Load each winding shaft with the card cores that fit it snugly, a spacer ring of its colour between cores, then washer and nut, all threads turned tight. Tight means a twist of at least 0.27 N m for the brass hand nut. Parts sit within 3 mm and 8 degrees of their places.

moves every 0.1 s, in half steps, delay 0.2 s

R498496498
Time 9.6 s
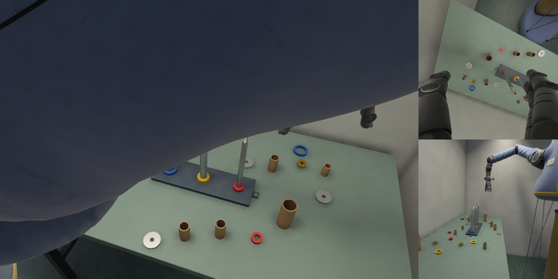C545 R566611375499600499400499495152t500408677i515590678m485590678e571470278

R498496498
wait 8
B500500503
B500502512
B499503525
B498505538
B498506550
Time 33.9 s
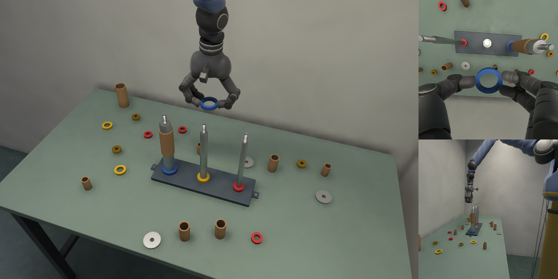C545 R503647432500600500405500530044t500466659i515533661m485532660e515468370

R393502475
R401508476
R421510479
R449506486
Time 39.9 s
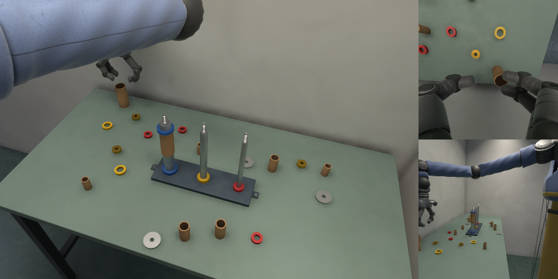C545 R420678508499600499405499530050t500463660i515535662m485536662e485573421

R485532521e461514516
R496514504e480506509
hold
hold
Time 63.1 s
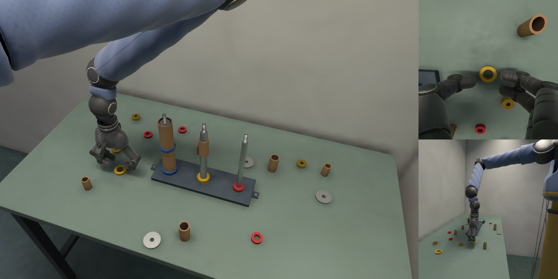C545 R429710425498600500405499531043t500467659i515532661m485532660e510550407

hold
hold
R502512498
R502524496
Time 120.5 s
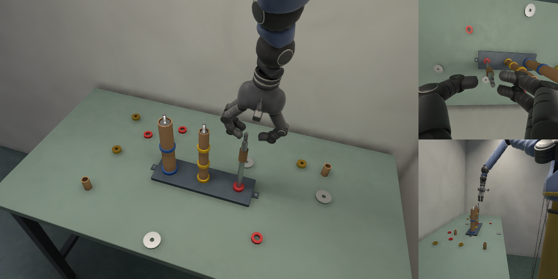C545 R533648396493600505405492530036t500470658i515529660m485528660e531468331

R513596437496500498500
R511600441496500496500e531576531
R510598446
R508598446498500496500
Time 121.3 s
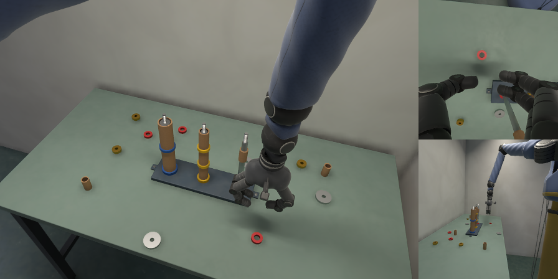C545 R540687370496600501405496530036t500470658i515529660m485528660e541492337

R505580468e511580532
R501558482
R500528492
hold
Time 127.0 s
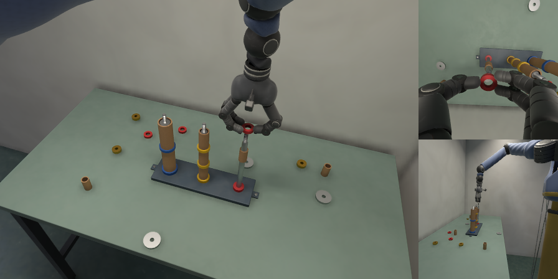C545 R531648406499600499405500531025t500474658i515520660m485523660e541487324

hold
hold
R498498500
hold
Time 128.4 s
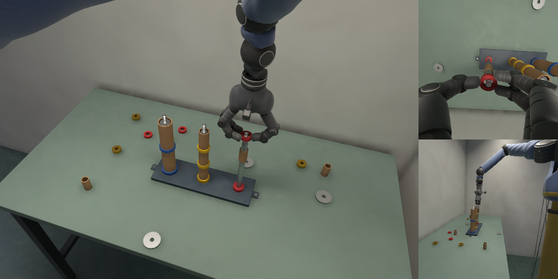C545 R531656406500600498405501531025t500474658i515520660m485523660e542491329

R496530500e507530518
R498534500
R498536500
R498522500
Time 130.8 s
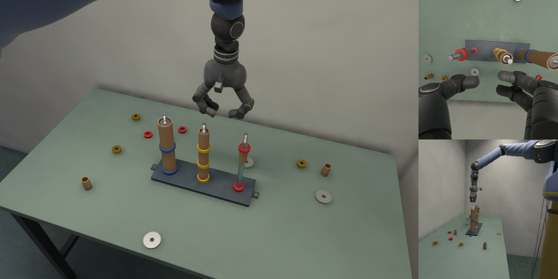C545 R513648423500600498405501531032t500472659i515526660m485526660e540494341

R431558559
R434566557
R438572555
R440574553
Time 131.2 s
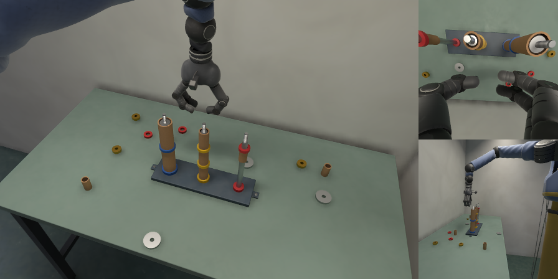C545 R497658437500600499405501531032t500472659i515526660m485526660e537505360

R440574551e468572581
R440572549
R442574551
R444576548
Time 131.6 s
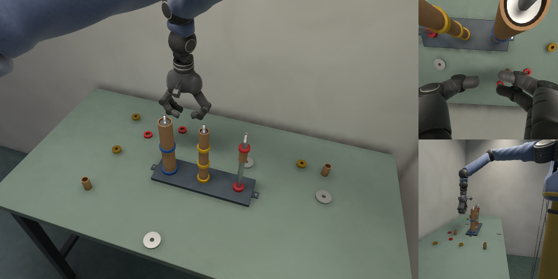C545 R485674449500600498405501531032t500472659i515526660m485526660e531518378

R446578546
R452576540
R467566527
R483550513
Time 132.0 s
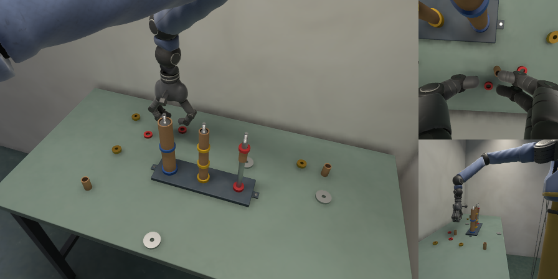C545 R473690459500600498405501531032t500472659i515526660m485526660e522532393

R494524504
R498504498
hold
hold
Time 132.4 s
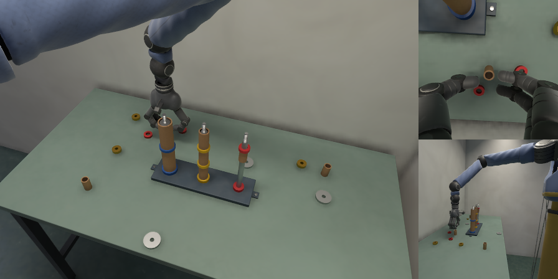C545 R468702464501600498405501531032t500472659i515526660m485526660e516539400

hold
hold
R500496498
R502494496
hold
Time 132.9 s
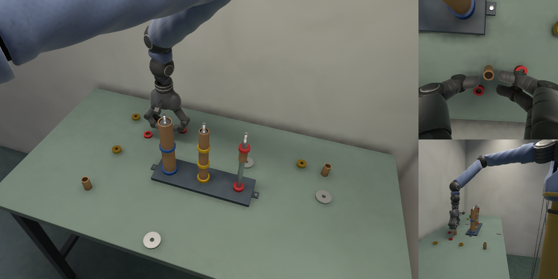C545 R468702464500600499405501531032t500472659i515526660m485526660e516539400

R500494496
hold
hold
R500516498t500502500i500499500m500499500
R498534496t500504498i500497499m500497499
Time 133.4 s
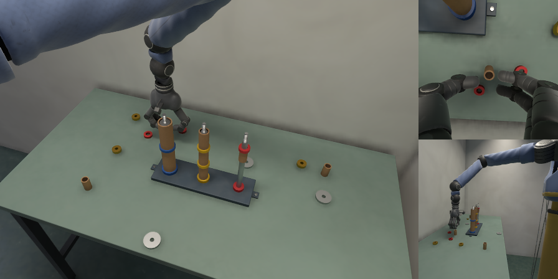C545 R469701464500600499405501531032t500472659i515526660m485526660e517539400

R498540496t500501500i500499500m500499500
R500532496
R500528498502498502500
R500524496
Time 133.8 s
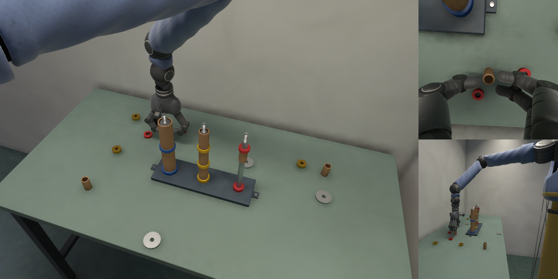C545 R468707463500600499405501531028t500475658i515525660m485525660e515542402

R500514496
hold
hold
hold
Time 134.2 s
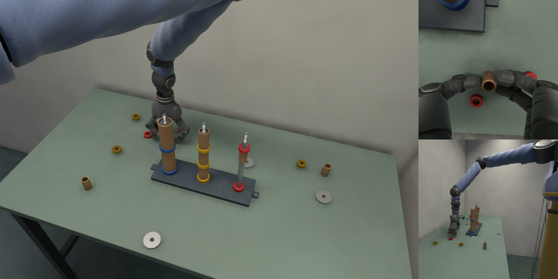C545 R468713463500600499405500530029t500474659i515525660m485525660e513544404

Rt500504500i500495500m500495500
R500498498
Rt500504500i500495500m500495500
Rt500503500i500495500m500495500
Rt500503500i500495500m500495500
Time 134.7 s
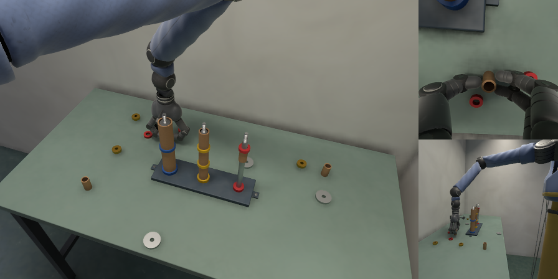C545 R468713463500600500405500530022t500477659i515521660m485521660e513544404

Rt500503500i500495500m500495500
Rt500499500i500498500m500501500
Rt500503497i500498498m500498498
Rt500507495i500495497m500495497
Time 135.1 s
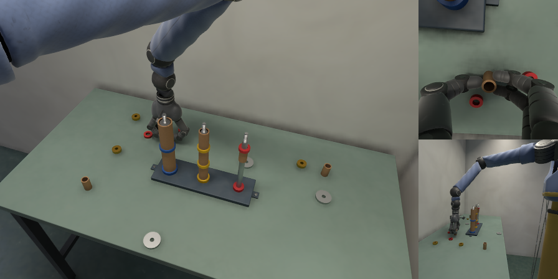C545 R468713463500600500405500530017t500478660i515517660m485518661e513544404

R500494498t500509495i500494497m500493497
R500472498t500506498i500496498m500495498
R502446496t500506498i500494497m500493497
R509416488
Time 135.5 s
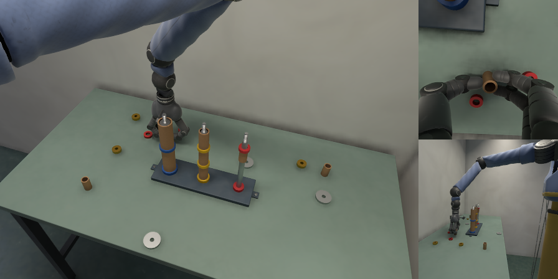C545 R468712463500600499405500530015t500480657i515517660m485518660e513544404

R519398479
R533392467t500507497i500493497m500492497e546446444
R544398456t500508496i500492496m500492496
R554406450m500491496
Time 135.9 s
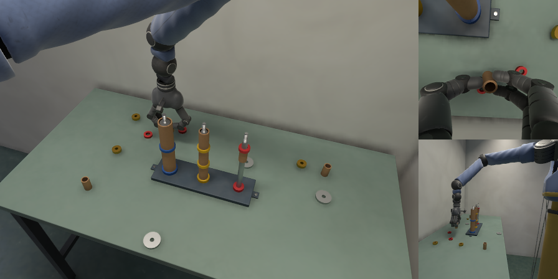C545 R471695461500600500405500530015t500480658i515517660m485517660e519535397

R560412445498500502500
R561416441
R563416439500500502500
R563416441e534440414
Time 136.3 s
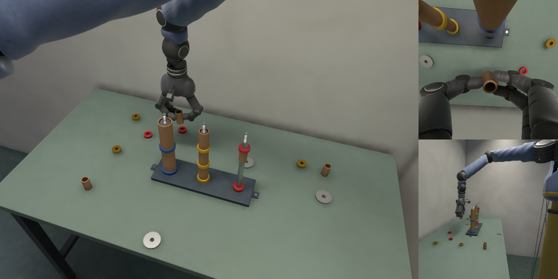C545 R482676451499600500405499530014t500480658i515516660m485517660e529521382

R561416441e532444411
R561418439498500502500
R563420441
R567426437498500502500
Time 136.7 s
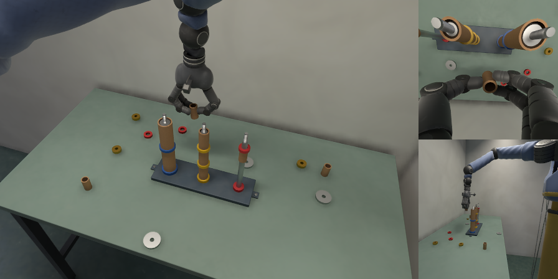C545 R495659439498600501405498530014t500480658i515516660m485517660e537507363

R571436433500500502500
R577448427500502502500e510456409
R581460424500500504500e508466414
R583474424e506472420
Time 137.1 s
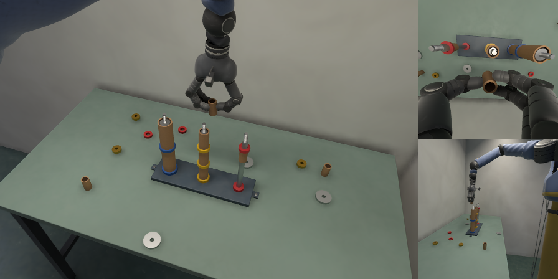C545 R510645426497600501405497530014t500480658i515516660m485517660e540494343

R581484426e503476432
R563492439
R546496454498502500500
R521498477
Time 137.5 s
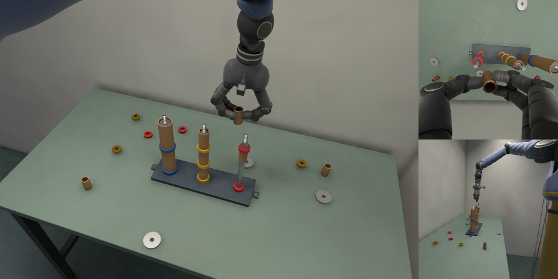C545 R527641410495600501405495530014t500480658i515516660m485517660e541486324

R506498494
hold
hold
hold
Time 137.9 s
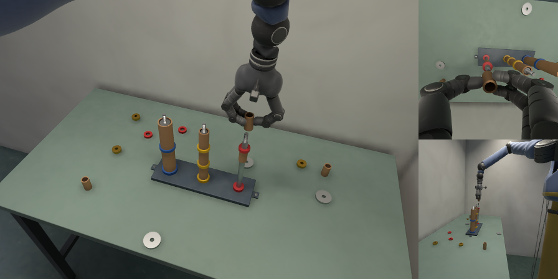C545 R532641406495600501405495531014t500480658i515516660m485517660e541484318

hold
Rt500508497i500492496m500491495
R494498502
hold
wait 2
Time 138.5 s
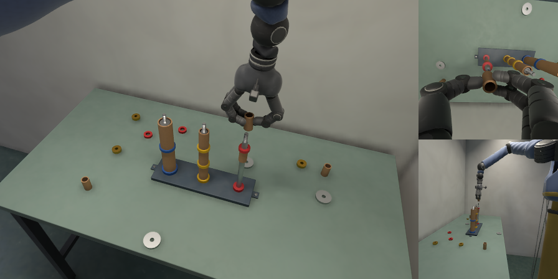C545 R531641406495600501405495531014t500480658i515516660m485517660e541484319

R496508500502500504500
R496518500504500508500
R496524500
R498522500502500504500
R496522500
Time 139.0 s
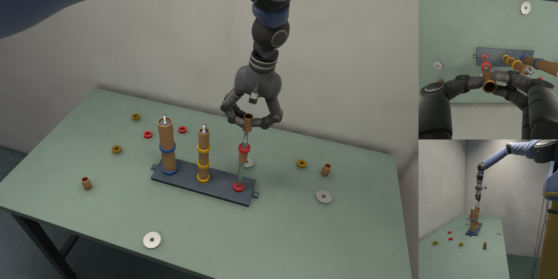C545 R531643406492600502405492531014t500480658i515516660m485517660e541486318

R498522498
R496522500
R498524500
R496526500e509528518
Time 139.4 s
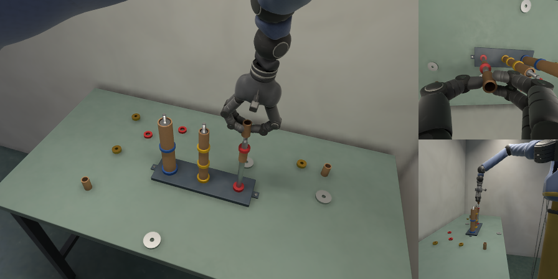C545 R531648407490599503405490530014t500480658i515516660m485517660e543489319

R496526500
R498528498
R498532498
R496540500
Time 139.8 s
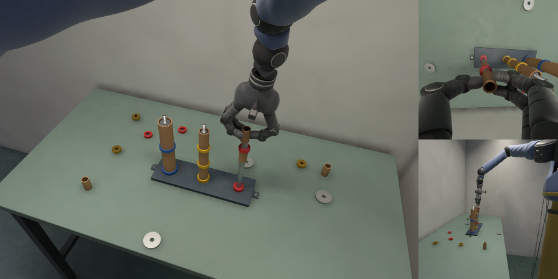C545 R531654407490599503405490530014t500480658i515516660m485517660e544493321

R496550500
R496554500
R496556500e507544530
R496554500e507544528
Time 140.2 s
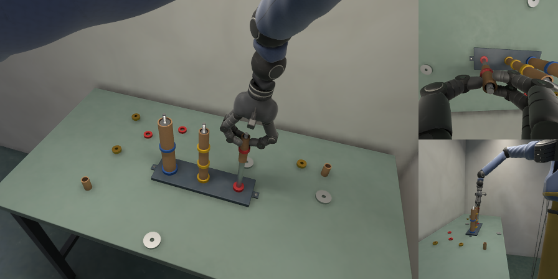C545 R531661406490599503405490530015t500480658i515516659m485517660e545497325

R496546500
R496530500
hold
hold
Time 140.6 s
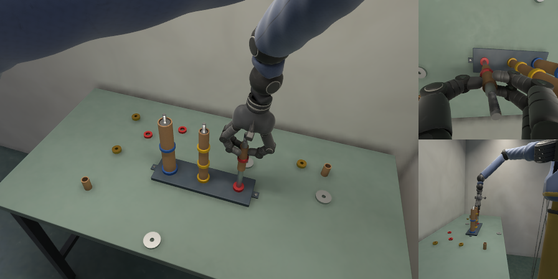C545 R531671406490599503405490531015t500480658i515516659m485517659e546504328

hold
hold
hold
R496498500t500505499i500495498m500494497
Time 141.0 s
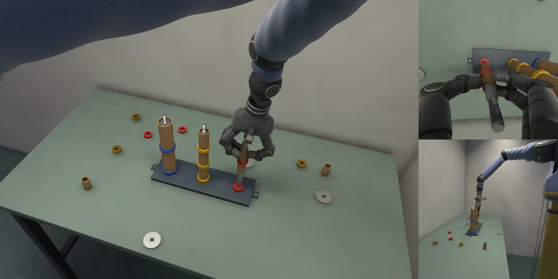C545 R531673406490600503405490530015t500479658i515516659m485517660e546504329

Rt500501500i500499500m500499500
Rt500499500i500501500m500501500
R496498500t500497500i500503500m500503500
Rt500496500i500504500m500504500
Rt500493500i500508500m500508500
R498496500t500491501i500511500m500510500
R498492500t500495500i500508500
R498472500
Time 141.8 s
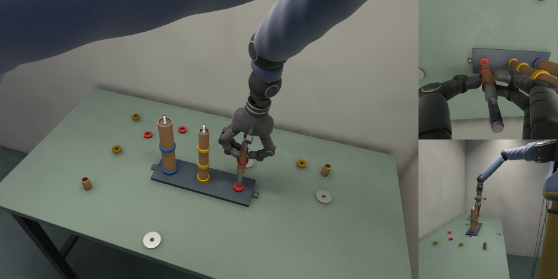C545 R531673406490599503405490530023t500475658i515520660m485521660e546504329

R498450498
R498420498
R494400500e491456468
R490394508e489454472
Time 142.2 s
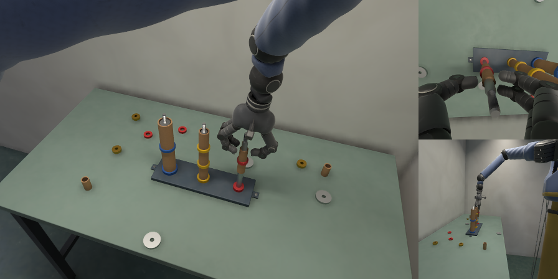C545 R531668406491600503405490530036t500470658i515528660m485529660e545501327

R483404521e488462491
R464446550e492490536
R445494576498498498500e497524578
R436534587e501550604
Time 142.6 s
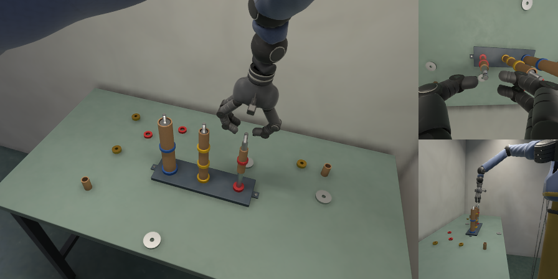C545 R530648408491600503405490531036t500470658i515528660m485529660e543490320

R438552583498500496500
R441560575
R443562571
R445562568502500498500
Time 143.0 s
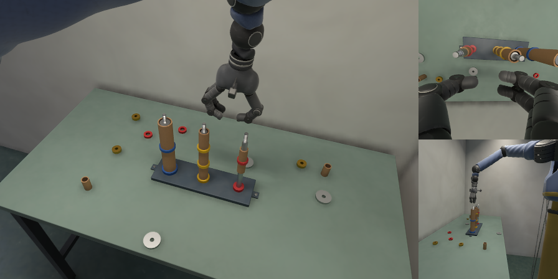C545 R519652424492600502405492530036t500470658i515528660m485529660e542497337

R447564570502500496500e480568599
R447566570500500496500e474570601
R447566570e470568597
R447564570500500496500e466566594
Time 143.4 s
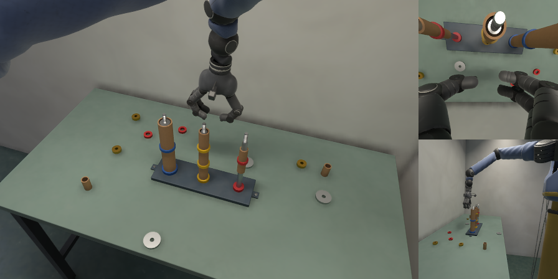C545 R508666439494600501405494530036t500470658i515528660m485529660e539508357

R447564570
R445564570
R447564568502500498500
R449566568502500496500
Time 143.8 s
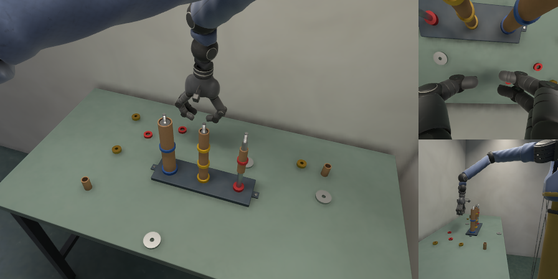C545 R497680454496600500405496530036t500470658i515528660m485529660e533522376

R451568566
R453570562
R458570554500500498500
R470562537
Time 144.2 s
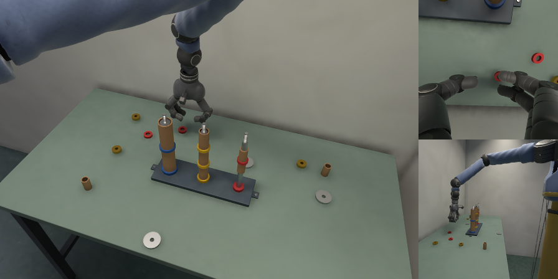C545 R486695469497600500405497530036t500470658i515528660m485529660e522534393

R483548521502500498500
R496524504
hold
R502494496
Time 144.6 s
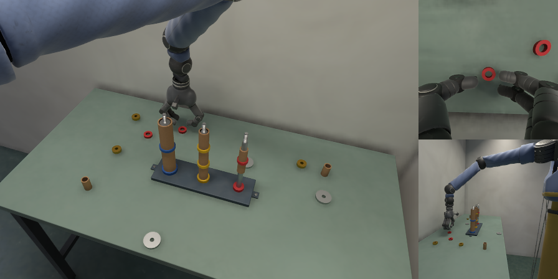C545 R480709478498600499405498530036t500470658i515528660m485529660e513545404

hold
hold
hold
hold
